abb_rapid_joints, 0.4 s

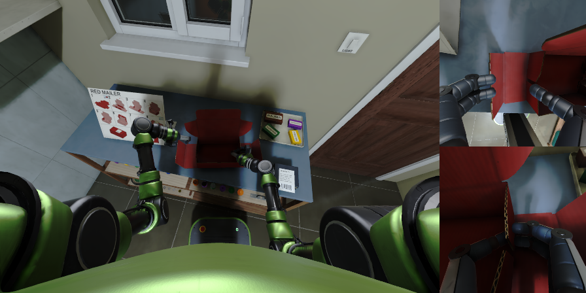R joints -1 -12 95 69 -53 33, 554 -112 22, 83 15 -53, 13 -99 -8, 0, tips 0 -8 128, 12 7 131, -12 7 131. L joints 15 9 101 58 -107 89, 536 211 108, 20 -25 -95, -4 -97 25, 50, tips 0 34 131, 12 -33 132, -12 -33 132. Torso joints 644. Base. Camera 98 1 833, 50 0 -87, 1 -100 0
T_ROB_R: MoveAbsJ [-0.7,-11.7,95.2,68.7,-53.3,33.2], vmax, fine, tool0;
T_ROB_R: g_MoveTo 0.0;
T_ROB_R: Set_thumb [0.0,-8.4,128.2];
T_ROB_R: Set_index [11.5,6.5,130.6];
T_ROB_R: Set_middle [-11.5,7.3,130.8];
T_ROB_L: MoveAbsJ [15.4,8.9,101.0,58.5,-106.6,88.9], vmax, fine, tool0;
T_ROB_L: g_MoveTo 49.9;
T_ROB_L: Set_thumb [0.0,34.3,131.1];
T_ROB_L: Set_index [11.5,-32.9,131.9];
T_ROB_L: Set_middle [-11.5,-32.7,131.7];
Set_torso [644.0];
Set_base [0.0,0.0,0.0];

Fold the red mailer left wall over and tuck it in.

T_ROB_R: MoveAbsJ [-0.7,-12.1,93.6,72.0,-52.2,28.0], vmax, fine, tool0;
T_ROB_R: Set_thumb [0.0,3.6,120.2];
T_ROB_R: Set_index [11.5,-3.4,124.3];
T_ROB_R: Set_middle [-11.5,-6.5,121.4];
T_ROB_L: MoveAbsJ [27.9,17.3,77.0,67.5,-112.5,79.4], vmax, fine, tool0;
T_ROB_L: g_MoveTo 50.5;
T_ROB_L: Set_thumb [0.0,34.0,130.9];
T_ROB_L: Set_index [11.5,-32.6,132.3];
T_ROB_L: Set_middle [-11.5,-33.0,131.8];
